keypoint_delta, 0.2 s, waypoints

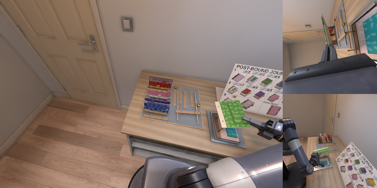R 539 565 296, -71 20 67, 31 95 4, 5. Base. Camera 732, 0 77 64, 100 0 0

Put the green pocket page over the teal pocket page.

R517515480512502510506493507 B500500500
